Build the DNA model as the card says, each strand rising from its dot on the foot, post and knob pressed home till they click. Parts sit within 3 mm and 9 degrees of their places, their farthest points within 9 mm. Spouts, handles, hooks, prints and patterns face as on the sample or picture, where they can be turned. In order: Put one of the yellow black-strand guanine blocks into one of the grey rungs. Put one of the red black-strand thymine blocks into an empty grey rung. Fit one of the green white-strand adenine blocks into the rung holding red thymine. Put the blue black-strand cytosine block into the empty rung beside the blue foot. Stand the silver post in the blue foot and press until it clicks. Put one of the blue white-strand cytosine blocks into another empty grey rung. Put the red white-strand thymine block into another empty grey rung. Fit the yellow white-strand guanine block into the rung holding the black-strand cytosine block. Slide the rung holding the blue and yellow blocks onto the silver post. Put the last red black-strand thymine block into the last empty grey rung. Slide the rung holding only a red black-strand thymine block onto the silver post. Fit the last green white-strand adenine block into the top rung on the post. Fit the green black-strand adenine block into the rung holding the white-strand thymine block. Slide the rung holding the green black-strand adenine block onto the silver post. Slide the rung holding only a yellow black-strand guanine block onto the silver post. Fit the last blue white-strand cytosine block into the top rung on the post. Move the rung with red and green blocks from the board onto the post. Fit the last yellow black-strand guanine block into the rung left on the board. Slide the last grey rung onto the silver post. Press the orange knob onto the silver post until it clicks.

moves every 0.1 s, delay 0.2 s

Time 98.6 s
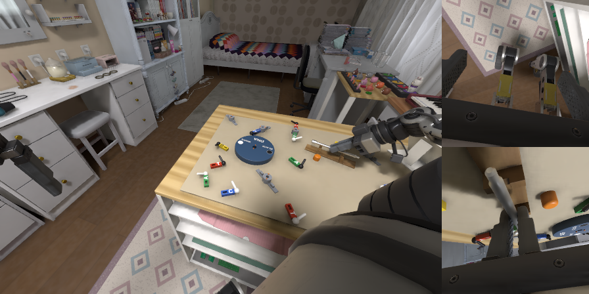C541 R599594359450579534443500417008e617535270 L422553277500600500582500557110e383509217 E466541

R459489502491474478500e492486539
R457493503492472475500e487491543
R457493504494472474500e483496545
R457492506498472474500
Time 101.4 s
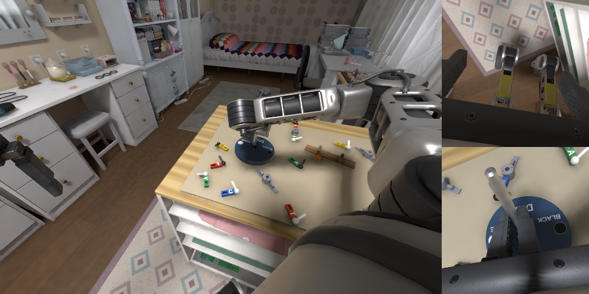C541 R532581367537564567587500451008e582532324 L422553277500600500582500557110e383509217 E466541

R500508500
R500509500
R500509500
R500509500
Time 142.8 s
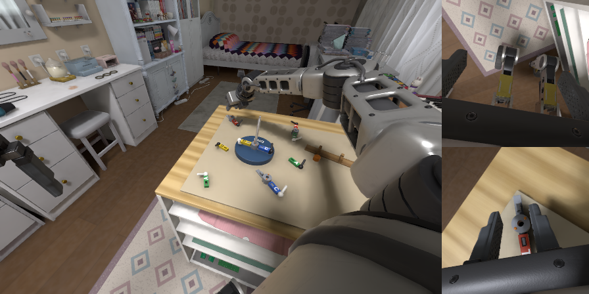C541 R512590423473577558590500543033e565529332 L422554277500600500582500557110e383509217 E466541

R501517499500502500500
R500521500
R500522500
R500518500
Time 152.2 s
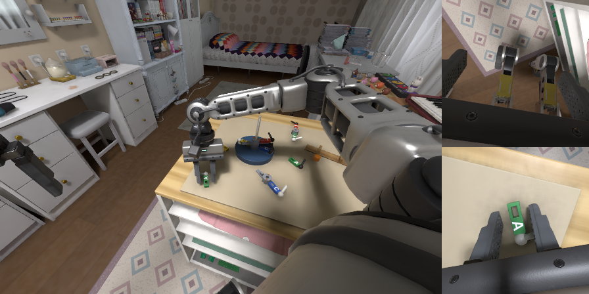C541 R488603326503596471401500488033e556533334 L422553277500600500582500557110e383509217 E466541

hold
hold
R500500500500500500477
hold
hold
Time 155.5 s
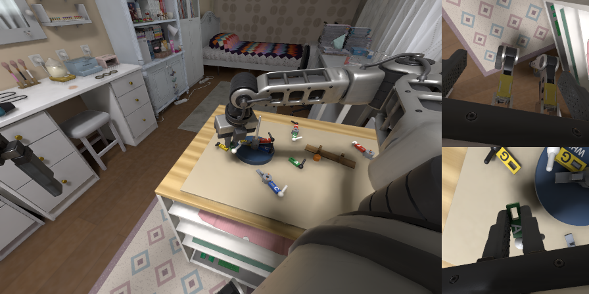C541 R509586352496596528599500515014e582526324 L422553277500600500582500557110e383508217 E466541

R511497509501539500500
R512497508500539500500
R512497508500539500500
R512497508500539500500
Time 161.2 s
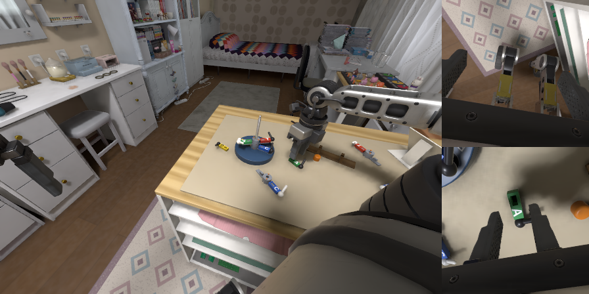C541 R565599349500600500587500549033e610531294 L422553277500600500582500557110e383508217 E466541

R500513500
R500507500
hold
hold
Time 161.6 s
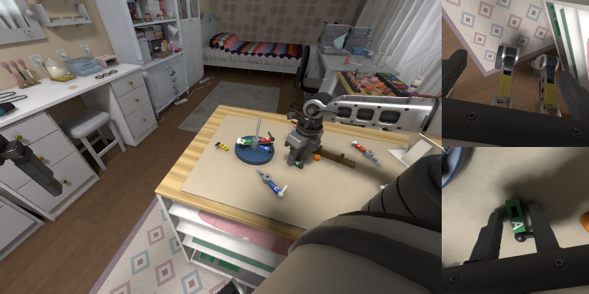C541 R565605349500600500587500549033e609531295 L422553277500600500582500557110e383508217 E466541

hold
R500500500500500500477
hold
hold
hold
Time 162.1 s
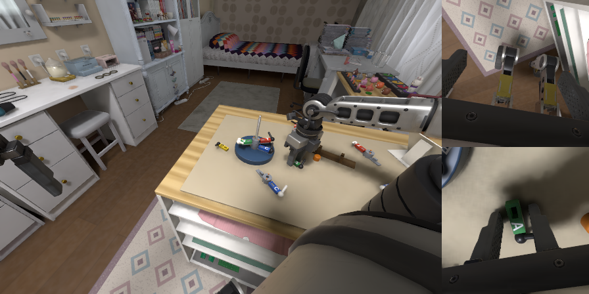C541 R565605349500600500587500549014e609531295 L422553277500600500582500557110e383508217 E466541

R500495500
R500487500500500500495
R507479500
R519473501500502500500
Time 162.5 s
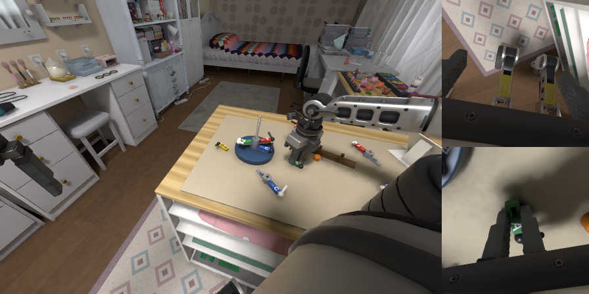C541 R565603349500600500587500549014e610530295 L422553277500600500582500557110e383508217 E466541

R535477501500504500500e510504477
R549489500500506500500e510505475
R556498500500506500500e509504475
R559500501500506499500e507503478
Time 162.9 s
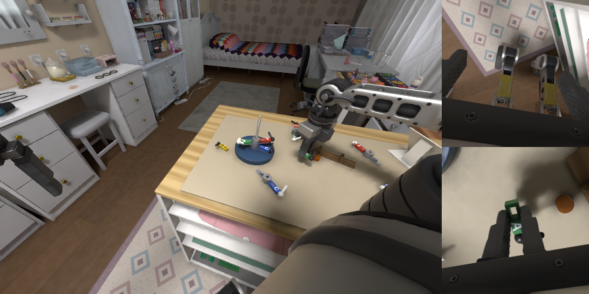C541 R576593349500600500589500545014e614532286 L422553277500600500582500557110e383508217 E466541

R560500501500507499500e505503482
R560500501500507500500
R559500501500507500500
R559501500501507499500
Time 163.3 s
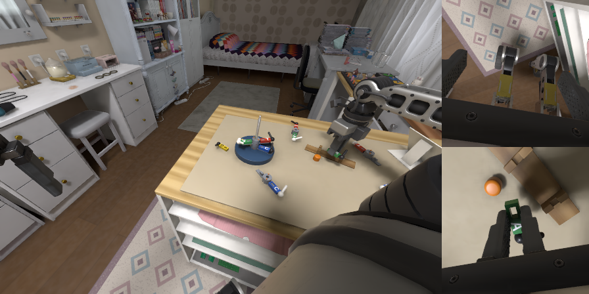C541 R603593349500600500593501536014e616533278 L422553277500600500582500557110e383508217 E466541

R557501500501506499500e500500503
R553500501500505499500e498501508
R542500501500504499500e497503509
R529500501500504499500e497502508
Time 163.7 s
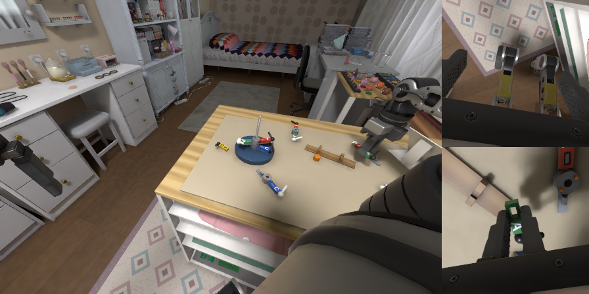C541 R628593349499600500596501527014e616532279 L422553277500600500582500557110e383508217 E466541

R517500501e498500507
Re499500502
R501500501
hold
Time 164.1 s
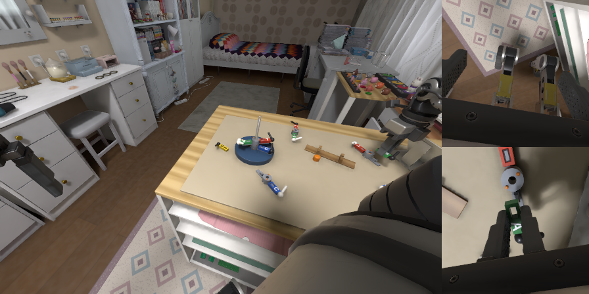C541 R640594349500600500597500522014e615533282 L422554276500600500582500557110e383508217 E466541

hold
R499511500501501501500
R500521500
R501520500
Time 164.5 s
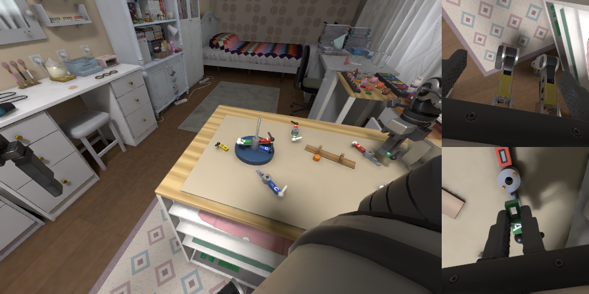C541 R640594350500600500597500522014e615534282 L422553277500600500582500557110e383508217 E466541

R500513500500501500500
R499510500
R500509500500500500500
R500507500
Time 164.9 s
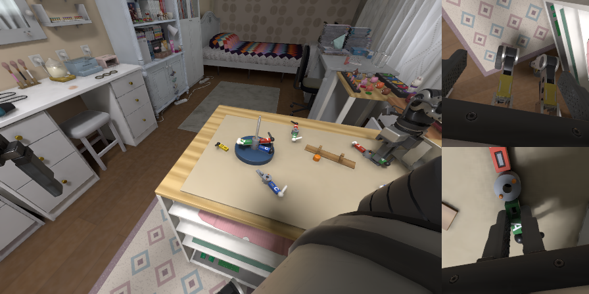C541 R640602349499600501598500521014e615534283 L422553277500600500582500557110e383508217 E466541

hold
hold
hold
R500500500500500500519
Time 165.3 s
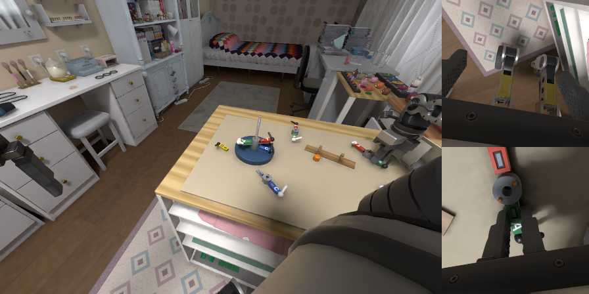C541 R640604349499600501598500521014e614535283 L422553277500600500582500557110e383508217 E466541

hold
hold
hold
R500499500
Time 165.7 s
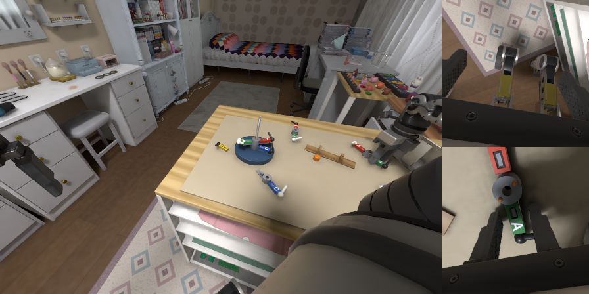C541 R640604349499600501598500521033e614535283 L422553277500600500582500557110e383508217 E466541

R500493500
R500485501502500500500
R499480504509500502500
R499478509517500504500
R498481513525500506500e506515466
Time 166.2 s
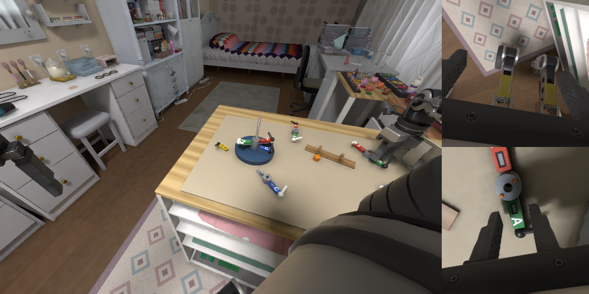C541 R639598350498600507598500521033e616534279 L422553277500600500582500557110e383508217 E466541

R497486515530499506500e503524460
R497490514529499506500e500525466
R497491512525500506500e497525474
R498493509519500505500e496521483
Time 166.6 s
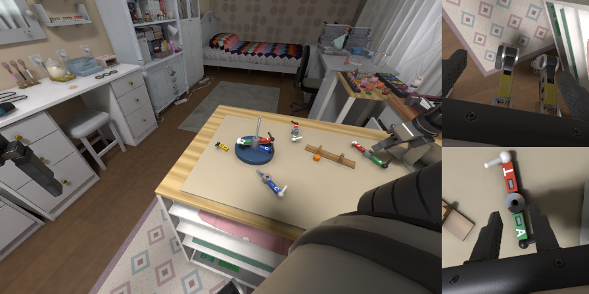C541 R638591356490588546598500522033e617542264 L422553277500600500582500557110e383508217 E466541

R499495505512500503500e496515489
R500498502506500501500
hold
hold
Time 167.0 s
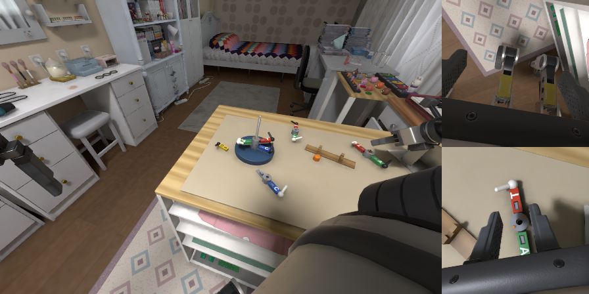C541 R638589359486577563598500522033e615549259 L422553277500600500582500557110e383508217 E466541

hold
R499509501500500500510
R498518501500501500500
R499522500
R500522500
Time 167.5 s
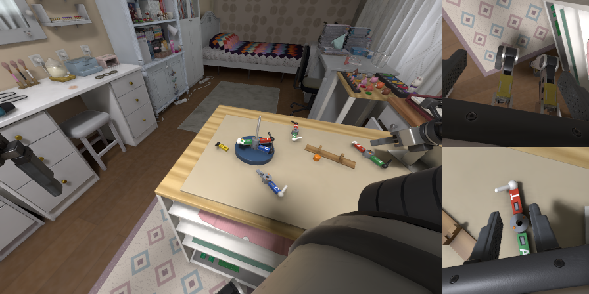C541 R638592359486576563598500522043e615550259 L422553277500600500582500557110e383508217 E466541

R500518500
R500513500
R500507500
hold
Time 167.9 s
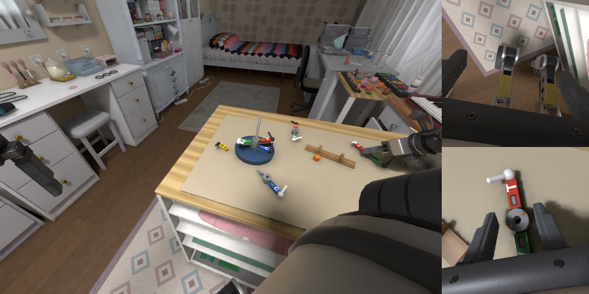C541 R637601359486576563598500521043e614553259 L422553277500600500582500557110e383508217 E466541

hold
hold
R500500500500500500478
hold
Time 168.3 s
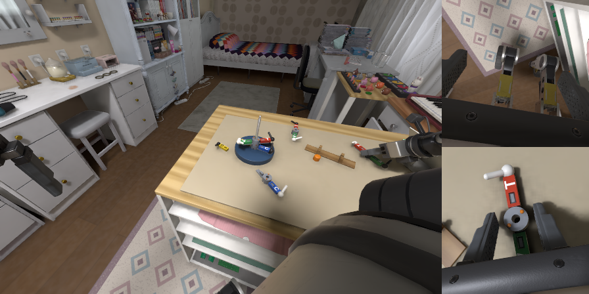C541 R637602359486576563598500521043e614553259 L422553277500600500582500557110e383508217 E466541

hold
hold
R500495500500500500493
R500485500500500500504e501496498
R491474501500495500500e502494500
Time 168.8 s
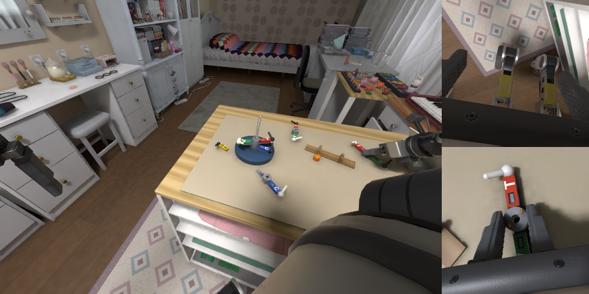C541 R637601359486576563598500521027e614553259 L422553277500600500582500557110e383508217 E466541

R476467502500486500500
R459467503500475500500
R444472504499466500500
R435477504499461500500e501493525
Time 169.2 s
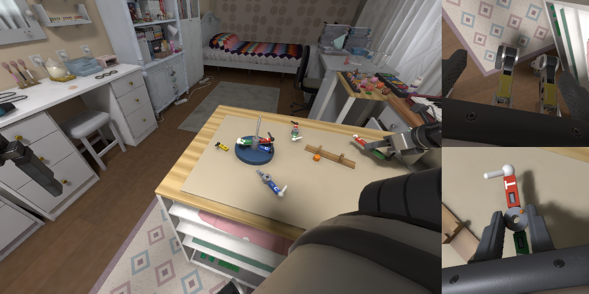C541 R630590360478576560594500535027e615549260 L422553277500600500582500557110e383508217 E466541

R433479503500460501500e499495530
R434479503500459501500e497492535
R435480502500459501500e495487541
R436480502500459500500e492482544
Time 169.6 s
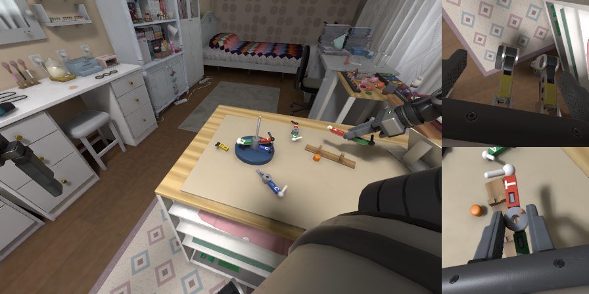C541 R602579361448577538559500581027e615546273 L422553277500600500582500557110e383508217 E466541

R437479501500460500500e488479547
R438479501500460501500e483475549
R440479501500460501500
R443481501500461500500
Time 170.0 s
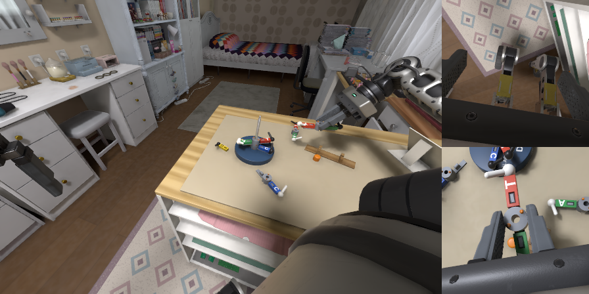C541 R574570362436577500500500600027e610536293 L422553277500600500582500557110e383508217 E466541

R447481501500463500500
R456484501500470500500
R468489501500479500500e470481528
R482494501500487500500
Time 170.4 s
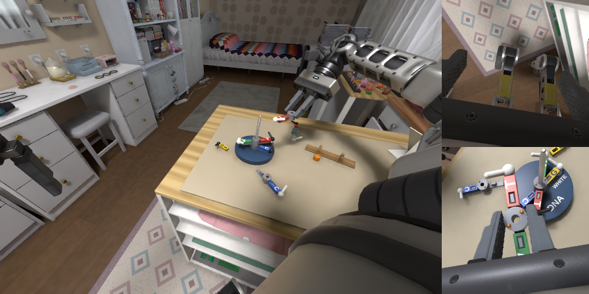C541 R550561362446576464445501583027e595524314 L422553277500600500582500557110e383508217 E466541

R493497501
hold
hold
R490500501
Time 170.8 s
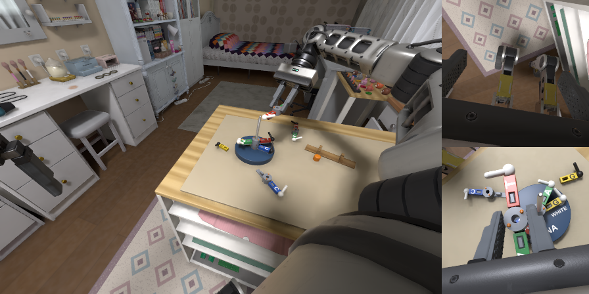C541 R543559363453576456432501573027e590521318 L422553277500600500582500557110e383508217 E466541

R479501502501501500500
R477501502
R482500502
R487501502
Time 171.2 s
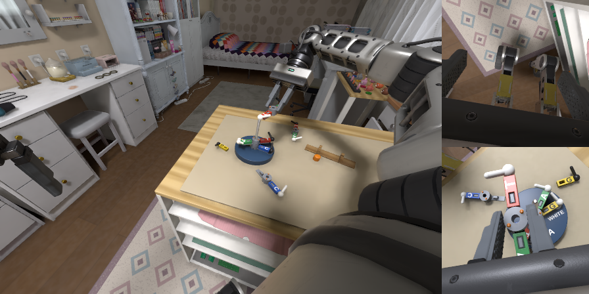C541 R537560363453577457433500574027e588520320 L422553277500600500582500557110e383508217 E466541

R491502501
R494501501
R496501501
R498505500
